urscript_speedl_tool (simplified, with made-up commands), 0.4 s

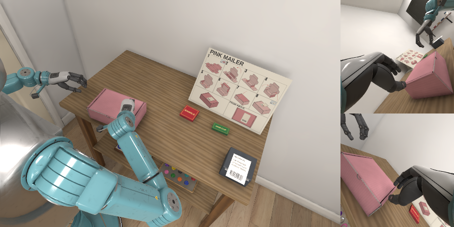R -122 701 576, 2 92 39, 4 -39 92, 31, tips 15 24 124, 21 70 125, 4 70 125. L -369 709 729, 71 69 10, -69 72 -10, 31, tips 15 -24 124, 21 -69 126, 5 -70 125. Base. Camera 841, 6 76 64, 100 -8 0

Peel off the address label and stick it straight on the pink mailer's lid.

right: speedl(in_tool([-0.199, -0.079, -0.041, -0.54, -0.01, 0.02]), a=5)
right: rq_move(172)
right: set_thumb([0.000, 0.000, 0.000])
right: set_index([0.000, 0.000, 0.000])
right: set_middle([0.000, 0.000, 0.000])
left: speedl(in_tool([0.000, 0.000, 0.000, 0.00, 0.00, 0.00]), a=5)
left: rq_move(172)
left: set_thumb([0.000, 0.000, 0.000])
left: set_index([0.000, 0.000, 0.000])
left: set_middle([0.000, 0.000, 0.000])
set_base([0.000, 0.000, 0.000])
